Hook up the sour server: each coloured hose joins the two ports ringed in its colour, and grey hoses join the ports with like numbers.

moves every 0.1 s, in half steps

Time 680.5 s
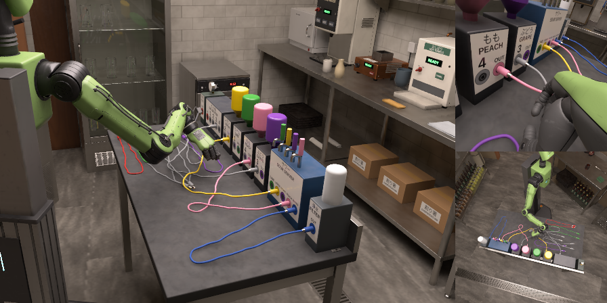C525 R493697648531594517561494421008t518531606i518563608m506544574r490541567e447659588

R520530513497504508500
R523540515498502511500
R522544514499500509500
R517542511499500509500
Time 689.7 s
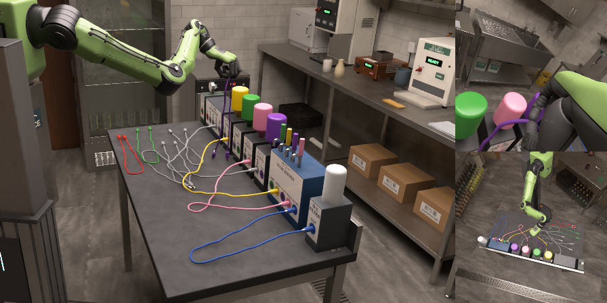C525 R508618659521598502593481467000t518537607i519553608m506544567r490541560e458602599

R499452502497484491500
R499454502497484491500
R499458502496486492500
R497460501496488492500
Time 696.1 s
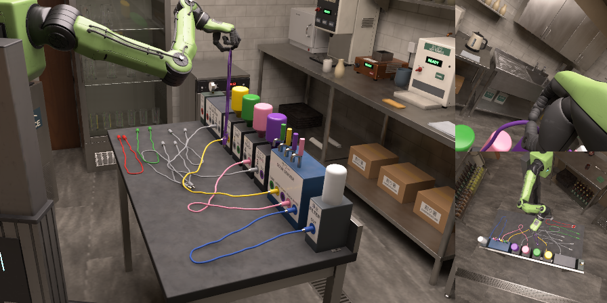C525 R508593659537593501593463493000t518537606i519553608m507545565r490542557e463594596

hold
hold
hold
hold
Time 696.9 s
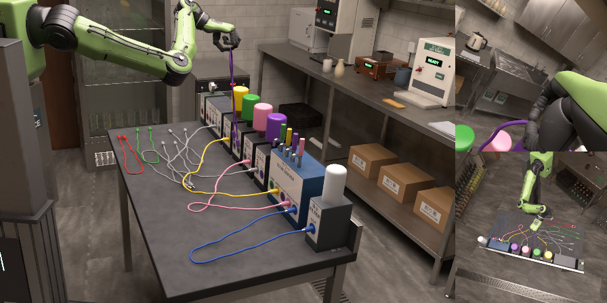C525 R508593659537593501593463493000t518537606i519553608m507545565r490542557e463594596

R493552500487498508500
R481568497482494505500
R466570490480488501500
R447566482483482493500
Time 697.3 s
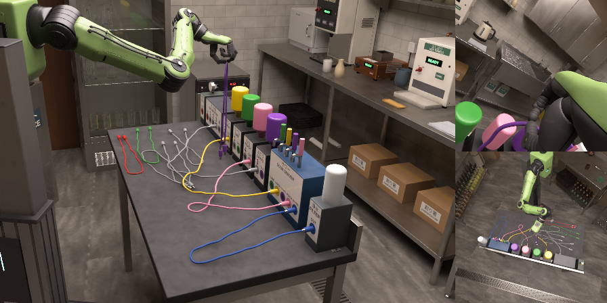C525 R504606658533594492594467502000t518537606i519553608m507545565r490542557e461599593

R431560474487478487500t500503498i501497498
R426556470495478489500t500503499m500499502r500500501
R426558470501482496500r500500502
R428562471505488503500t500504498
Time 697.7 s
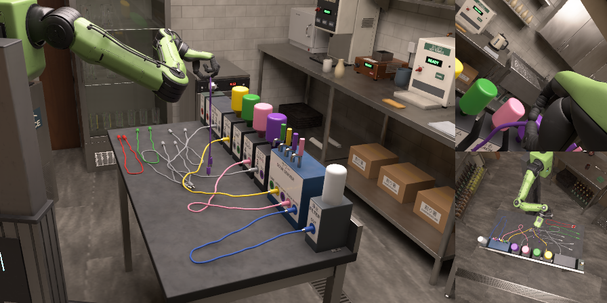C525 R489619652542591493590460519000t518537607i519553608m507544566r490542558e461603580

R429564472509492508500i500496498
R431566474510496514500m500500499r500500499
R434566473511500517500
R435568471508502520500
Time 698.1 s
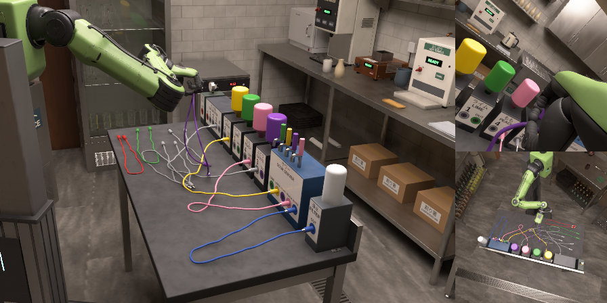C525 R474634646534594501592466519000t518537607i519553608m507544566r490542558e458608571

R437570472509504523500
R440572475508506524500t500503498i500497498m500500501r500500501
R442572476505508525500
R442574476502510526500m500500502r500499502
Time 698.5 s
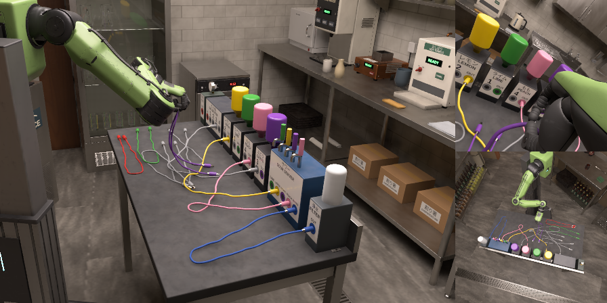C525 R460649640518598506597481513000t518537607i519553608m507544566r490542559e451617564

R443576477502510526500t500503499
R443576477500512526500
R445576478498514525500
R445578478495516526500
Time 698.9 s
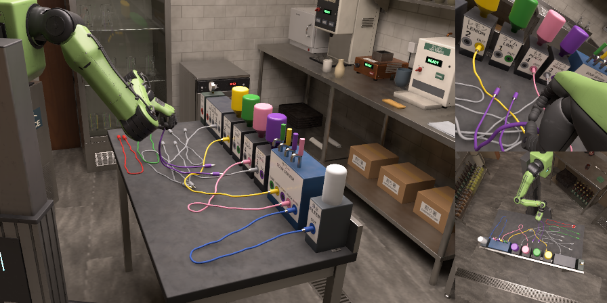C525 R447666635499600505600500504000t518537607i519553608m507544568r490541560e439627559

R445578478493518524500
R446578481495516523500
R447578479496514521500
R443578477496514521500
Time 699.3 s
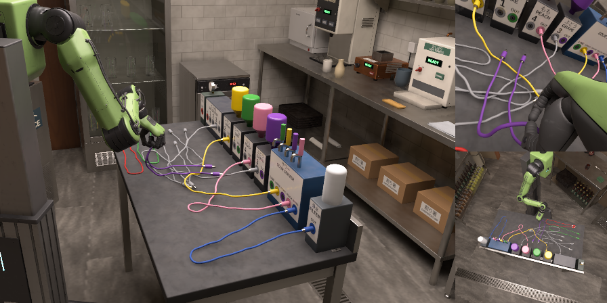C525 R435683630482598502598518492000t518537607i519553608m507544568r490541560e425636557

R443574477496514521500
R448570480496512517500
R456564483497510515500i501497498
R465552484498508511500
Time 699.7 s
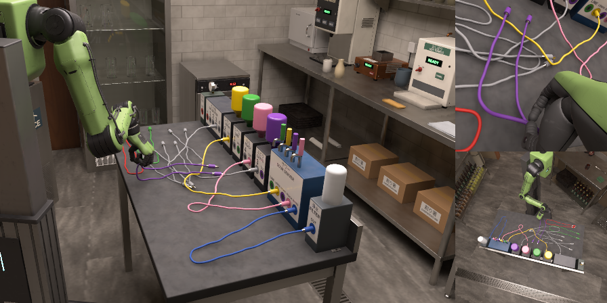C525 R423699626470595502594530482000t518537607i519553608m507544568r490541560e414640555

R474538488499504509500
R486520496
R496506499
hold
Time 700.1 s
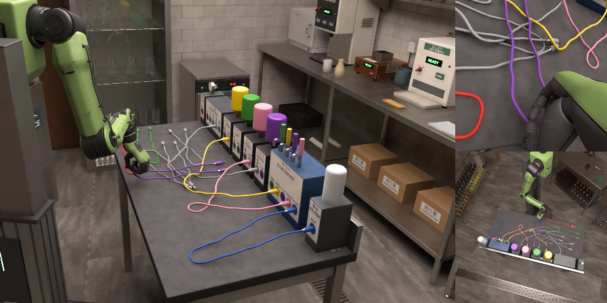C525 R419704624466594502592534480000t518537607i519553608m507544568r490541560e410641554

hold
R500500500
hold
Rt499497500i499504500m500500502r500500502
Rt499488502i498516500m500500505r500499504
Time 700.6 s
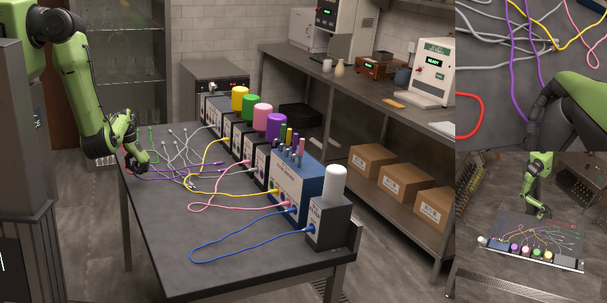C525 R419704624466594502592534480000t517536607i519555608m507544569r490541561e410641554

Rt498481501i497523500m500500506r500499505
Rt498485499i498519499m500499504
Rt499490499m500500502r500500502
hold
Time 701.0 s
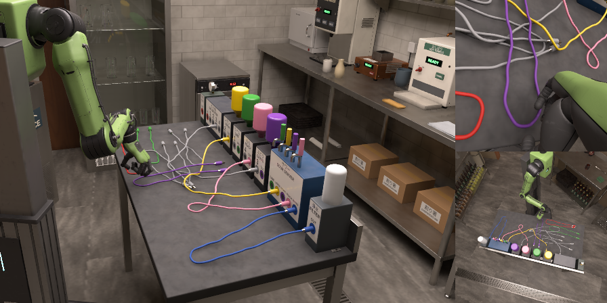C525 R419704624466594502592534480027t516518607i516577607m507543574r490540566e410641554

hold
hold
hold
R501478503501500498500
R501456503502500497500
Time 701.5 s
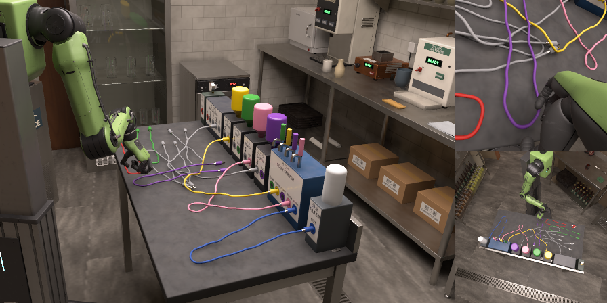C525 R419701624467594503592533480029t516517607i516577607m507544574r490540566e411641554

R500440500503500495500
R500432500506498494500
R498430499507498493500
R497434498508498496500
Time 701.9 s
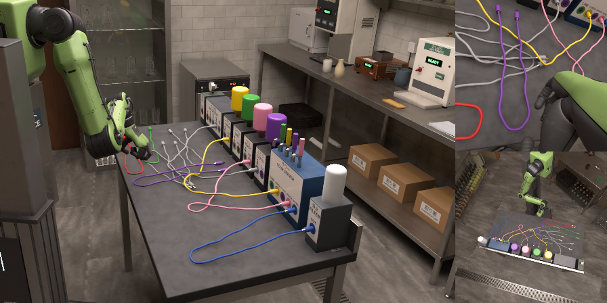C525 R420686624471595507594530483029t516517607i516577607m507544574r490540566e414639551

R497446498506498494500
R498460496505498496500
R497480498
R498494499
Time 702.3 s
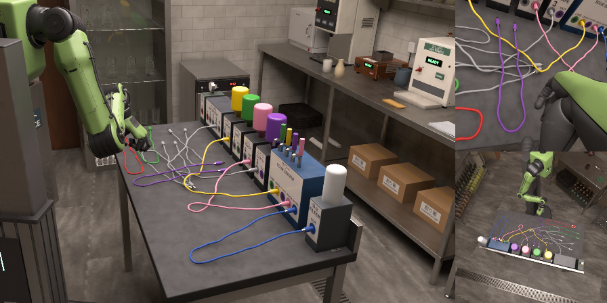C525 R419679624473596510595528485029t516517607i516577607m507544574r490540566e417638550

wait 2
Ri499500501
Rt501498504i499503506
Rt502491512i498512514
Rt501481516i499521515
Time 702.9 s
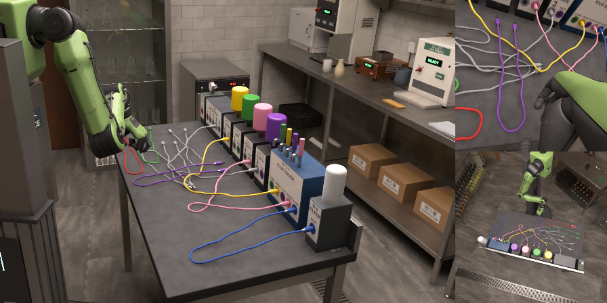C525 R419679624473596509595528485035t517513613i515583615m507544574r490540566e417638550

Rt499476511i500522509
Rt499482504
Rt498491499i501505499
Rt499497499
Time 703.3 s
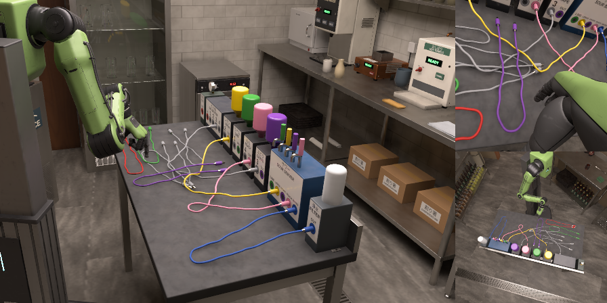C525 R419679624473596509595528485070t516489624i515605624m507544574r490540566e417638550

Ri500501500
hold
hold
R522492500503506492500t500509501i500489502
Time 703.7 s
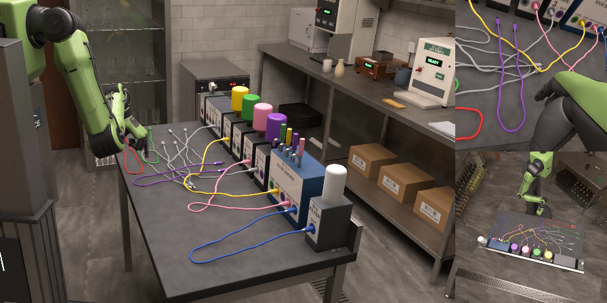C525 R419679624473596509595528485072t515488623i515606624m507544574r490540566e417638550

R545482501506512487500t500516502i500488502
R561476502509516482500t500515501i500488501
R571470501512520479500t500512500i500489500
R577464503514522476500t500510500i500489500
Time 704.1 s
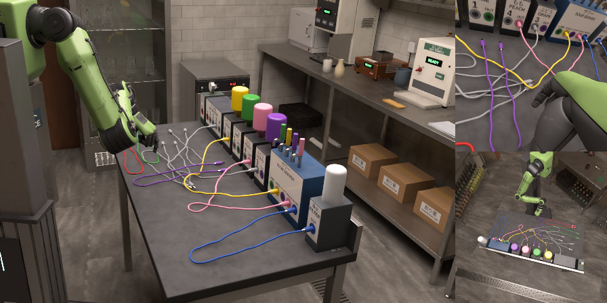C525 R432674624487597518595517475046t515505625i515590626m507544574r490540566e428632550

R577462503514522476500t500513500i500490500
R577460503515522474500t500512500i500489500
R577460503517522475500t500510500i500489500
R578462506517522475500t500504500i500493500
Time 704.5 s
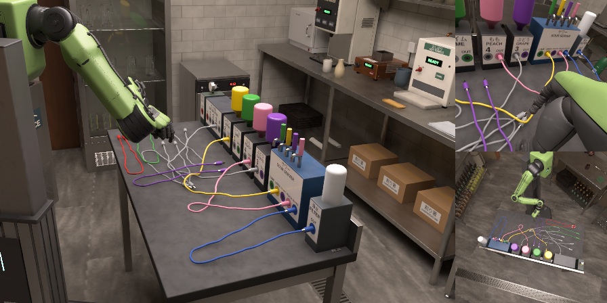C525 R450665626509595530592504460025t515519625i515575626m507544574r490540566e442622550

R580464505514522476500t500503499i501495499m500500499r500500499
R578464506514524476500t500501500i500496500m499500500r500500501
R578462506515524477500t500501500i500497500r500500501
R578460506515522477500t500505499i500494499m500500498r500500498
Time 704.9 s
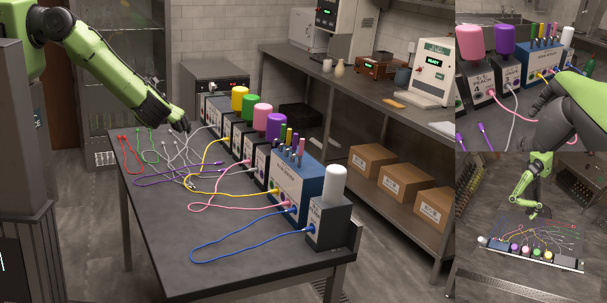C525 R468657627532587537583493445020t515522624i515570626m506543574r490540566e452612554

R572462504515520477500t500501500i500498500m500500501r500500499
R563464503513518480500t500505499i500495499m500500499r500500499
R551470503511514483500t499500500i499502500m500500501r500500501
R529480503507508490500r500500501
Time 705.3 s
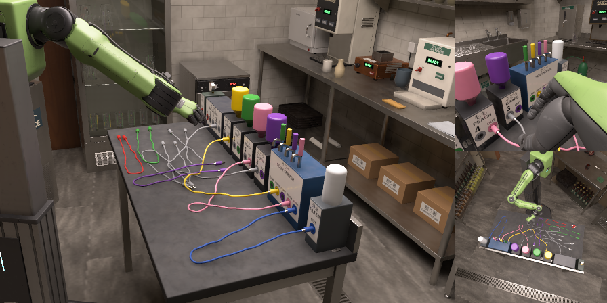C525 R482649628549577540573487433014t515526624i515566625m506543573r490540565e458604557

hold
hold
hold
hold
B500500501
